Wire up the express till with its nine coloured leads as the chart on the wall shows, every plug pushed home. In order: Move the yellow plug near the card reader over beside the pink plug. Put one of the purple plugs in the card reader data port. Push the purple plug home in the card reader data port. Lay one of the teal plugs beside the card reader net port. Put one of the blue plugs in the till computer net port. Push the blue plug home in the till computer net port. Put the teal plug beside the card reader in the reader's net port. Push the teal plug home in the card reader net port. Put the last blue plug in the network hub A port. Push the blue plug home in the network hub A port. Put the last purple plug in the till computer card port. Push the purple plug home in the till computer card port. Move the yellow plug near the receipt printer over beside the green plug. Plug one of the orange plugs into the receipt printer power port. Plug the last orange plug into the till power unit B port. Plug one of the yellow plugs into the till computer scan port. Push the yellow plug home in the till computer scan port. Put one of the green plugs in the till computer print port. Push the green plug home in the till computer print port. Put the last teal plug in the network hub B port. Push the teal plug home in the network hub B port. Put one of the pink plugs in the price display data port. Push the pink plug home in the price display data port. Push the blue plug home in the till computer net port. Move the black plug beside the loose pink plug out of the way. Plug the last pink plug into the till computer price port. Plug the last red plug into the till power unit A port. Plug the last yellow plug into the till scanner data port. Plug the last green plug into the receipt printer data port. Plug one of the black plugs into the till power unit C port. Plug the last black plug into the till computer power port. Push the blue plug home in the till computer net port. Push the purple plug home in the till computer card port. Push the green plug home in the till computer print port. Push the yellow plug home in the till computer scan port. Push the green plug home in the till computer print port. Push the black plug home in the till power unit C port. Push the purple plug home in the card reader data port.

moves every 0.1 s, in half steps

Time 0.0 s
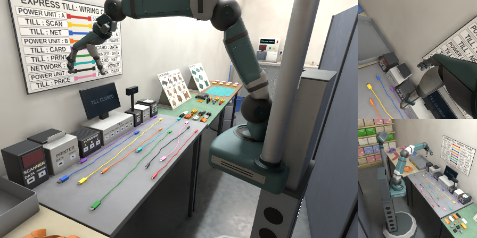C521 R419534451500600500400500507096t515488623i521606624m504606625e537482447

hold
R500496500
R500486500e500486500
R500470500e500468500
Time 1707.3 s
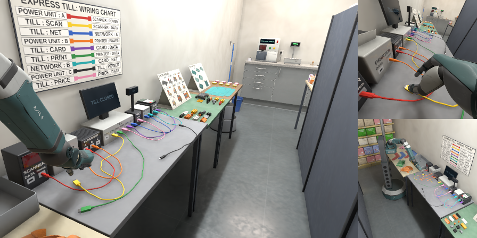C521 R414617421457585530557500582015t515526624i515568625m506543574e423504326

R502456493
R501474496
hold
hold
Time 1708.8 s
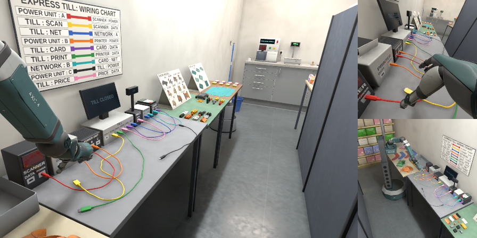C521 R415611420457585530557500582072t516488623i515606623m506543574e423498324

hold
R500504500t500515502i500491502
R499508502t500512502i500488502
R499510502500502502500t500513501i500488501
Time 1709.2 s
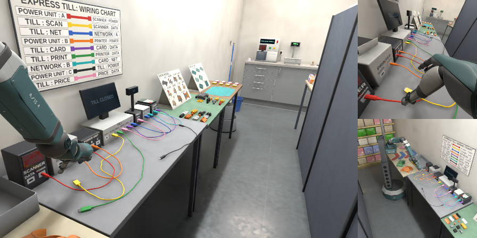C521 R415611420457585530557500582059t515497625i515598625m506543574e423499324

R498512500t500508496i500488494
R498512500502502501500t500509491i500489489
R497512503t500511485i501487483
R497510503t500510485i501489487
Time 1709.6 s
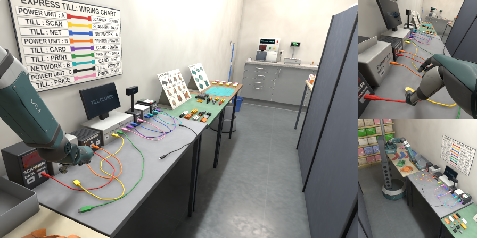C521 R414614420456584531558500581041t516508620i515584618m506543574e423502325

R498510500500500502500t501512489i501490492
R498512500t501512495i501490498
R498512500502502501500t501510498i501495500
R499512502t501503499i501495500
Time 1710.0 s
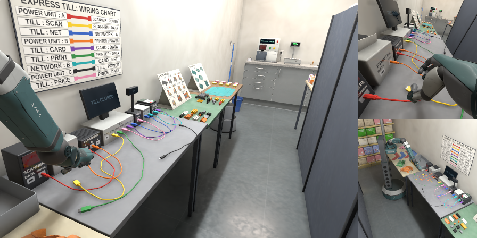C521 R414616421456584532559500581019t517523607i517570608m506543574e422504326

R499510502i500496500
R499510502500500502500t500499500i500497500
R498512500500502502500t500502500
R498512500t500504500
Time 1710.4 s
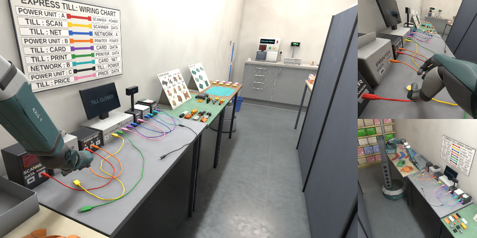C521 R413618421455583533559500581017t517523606i517567608m506543574e422506326

R498510500502500501500t500501499i500498499
R499510502t500505498i501493497m500500498
R499512502500502502500t500501499i500498499m500500501
R497512503t501506499i501495499m500500498
